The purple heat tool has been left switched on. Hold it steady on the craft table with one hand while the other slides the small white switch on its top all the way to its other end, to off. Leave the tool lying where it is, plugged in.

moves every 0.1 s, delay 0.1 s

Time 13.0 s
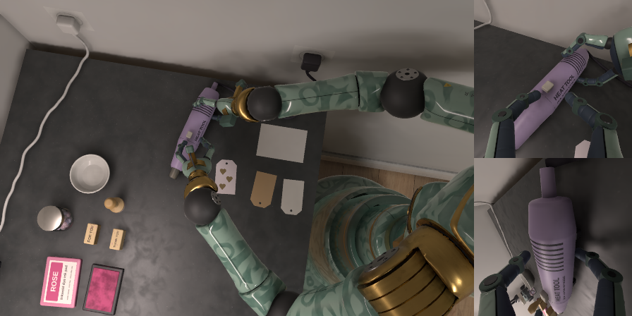C579 R481730316430570513565570470043t500472597i500526597e573685310 L475721297484557580598500519024t500518596i500483597e521707213

Rt500505500
Rt500505500
Rt500505500
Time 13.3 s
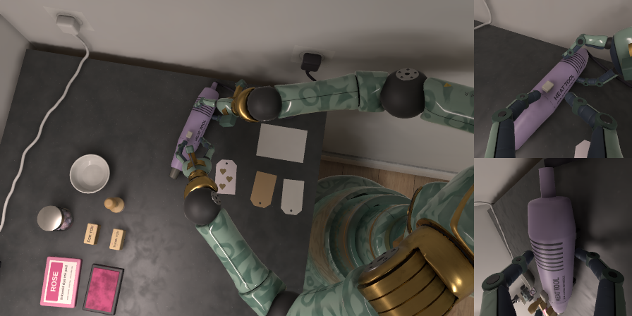C579 R481729316430570513565570470040t500477597i500528597e573685310 L475721297484557580598500519024t500518596i500483597e521707213

Rt500505499i500492499
Rt500517494i500473492
Rt500530485i500458477
Rt500535477i500453465
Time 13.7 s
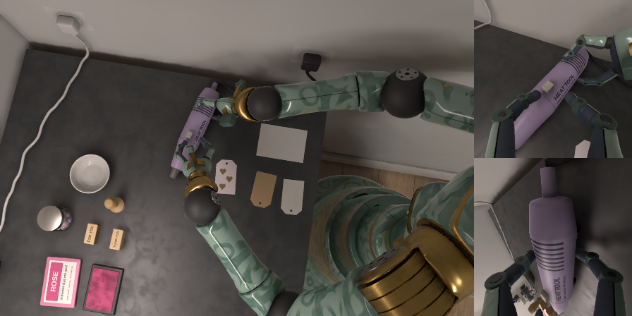C579 R481729316430570513565570470034t500479596i500524596e573685310 L475721297484557580598500519024t500518596i500483597e521707213

hold
Rt500535477i500454464
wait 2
L502503501500498500500
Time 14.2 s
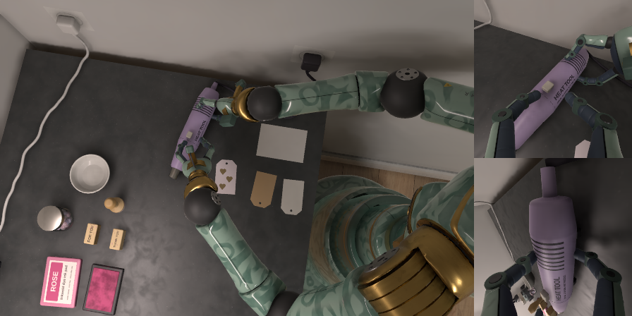C579 R481729316430570513565570470033t500480595i500524596e573685310 L475721297484557580598500519024t500518596i500483597e521707213

L502507502500497500500
L503507503
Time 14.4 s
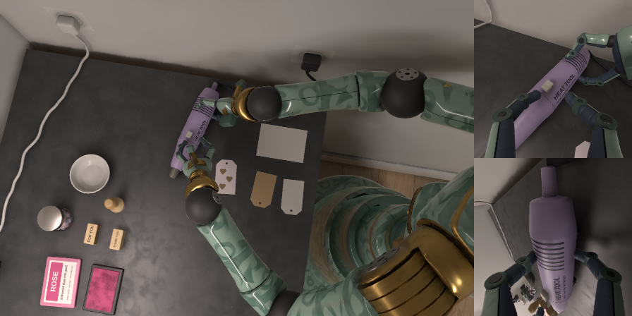C579 R481729316430570513565570470033t500480595i500524596e573685310 L476722297483557580598500521024t500518596i500483597e522708214

Rt500533479i500455466 L503504504
Rt500529485i500461474 L503502506
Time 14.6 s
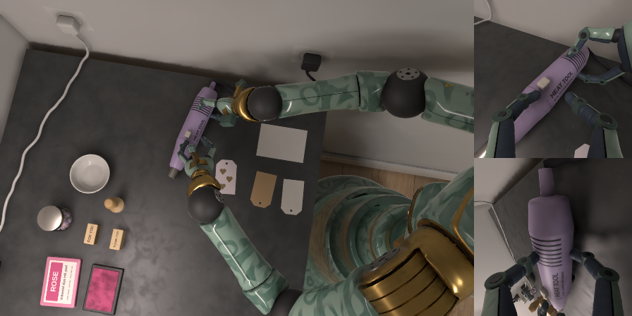C579 R481729316430570513565570470028t500482594i500521596e573685310 L476724298482557580598500522024t500518596i500483597e523708214

Rt500525489i500465481 L503500507
Rt500520493i500471487 L504499507
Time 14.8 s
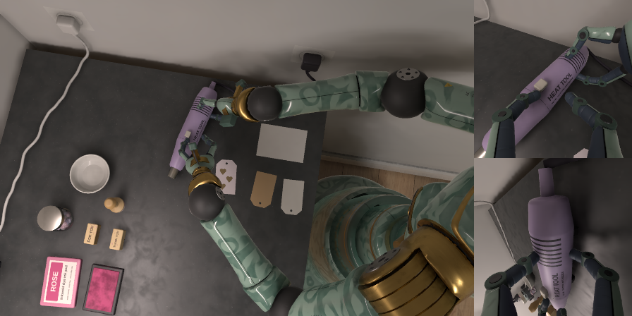C579 R481729316430570513565570470028t500482595i500521596e573685310 L476724300482557580598500522026t500518596i500481597e523709216

Rt500515496i500478492 L505499508
Rt500511498i500487497 L505499509
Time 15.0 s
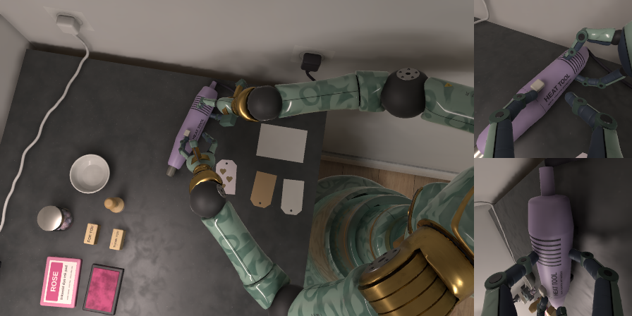C579 R481729317430570513565570470029t500480595i500520596e573685310 L477724301482557580597500522030t500518596i500477597e523709217

Rt500507499i500495499 L505499510i500507499
Rt500508499 L505499509i500509499
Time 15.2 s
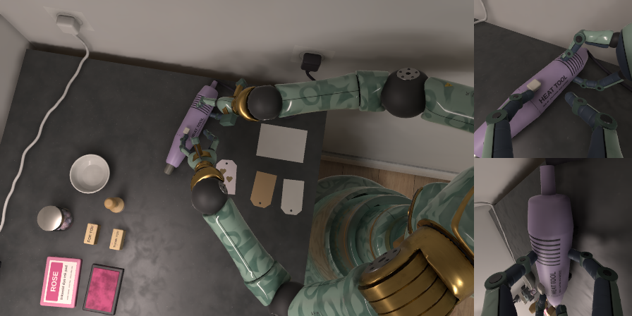C579 R481729317430570513565570470029t500479596i500519596e573685310 L477724302481557580597500523032t500518596i500475597e523709218

L505499509i500511499
Li500512499
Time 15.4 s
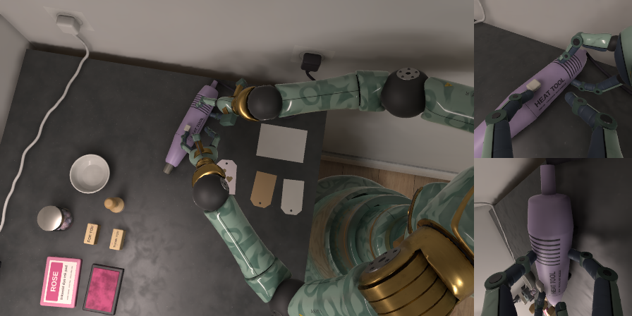C579 R481729317430570513564570470029t500479596i500519596e573685310 L478724304481557580597500523032t500518596i500475597e523710219

L504499504i500514498
Li500516498
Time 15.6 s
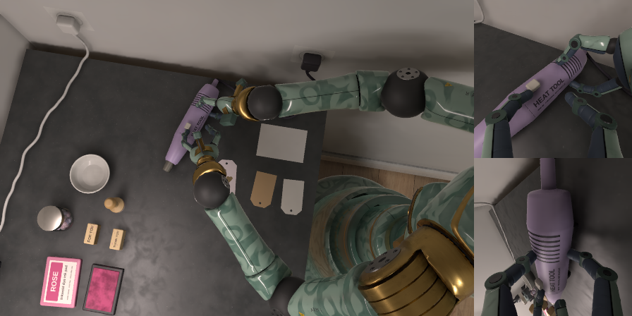C579 R481729317430570513564570470029t500479596i500519596e573685310 L478724304481557580597500523033t500518596i500474597e523710220

Rt500510498 L503499502i500518497
Li500519497
Li500520496
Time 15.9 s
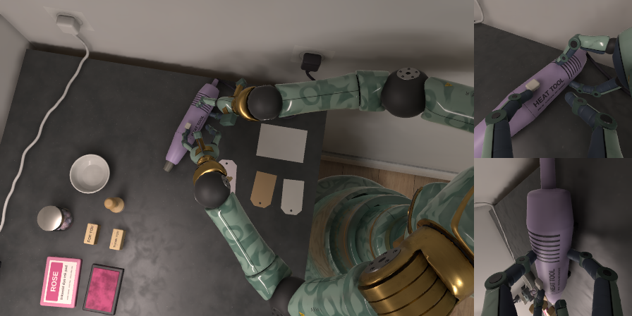C579 R481729317430570514564570470029t500479596i500519596e573685310 L478724304481557580597500523032t500518596i500475597e523710220

Li500521495
Li500522495
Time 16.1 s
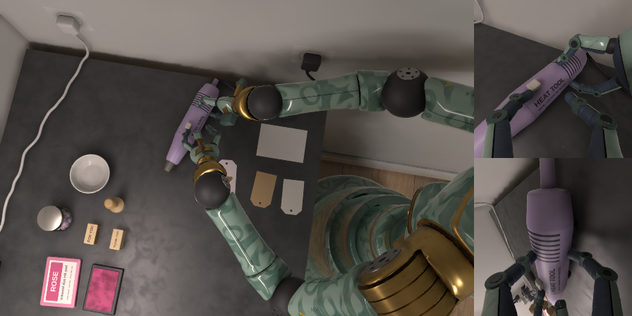C579 R481729317430570514565570470029t500479596i500519596e573685310 L478724304481557580597500523031t500518596i500476598e523710220

L503499504i500523494
L504499505
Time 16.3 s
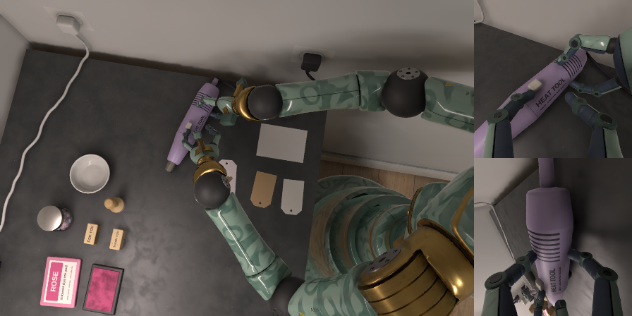C579 R481729317430570514565570470029t500479596i500519596e573685310 L478724304481557580597500523030t500518596i500477597e523710220

L504499505i500520494
Li500518494
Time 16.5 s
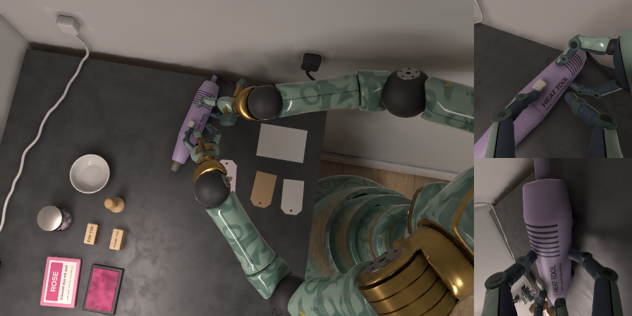C579 R481729317430570514565570470029t500479596i500519596e573685311 L479724305481557580597500523024t500518596i500483597e524710220

hold
hold
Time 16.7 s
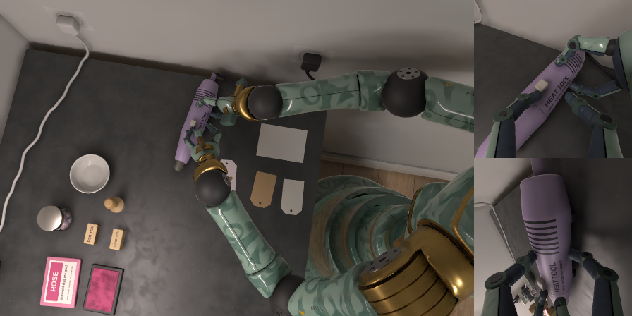C579 R481729317430570514565570470029t500479596i500519596e573685311 L479724305481558580597500523023t500518596i500484597e523710221

L504499504i500515494
L504499505i500515495
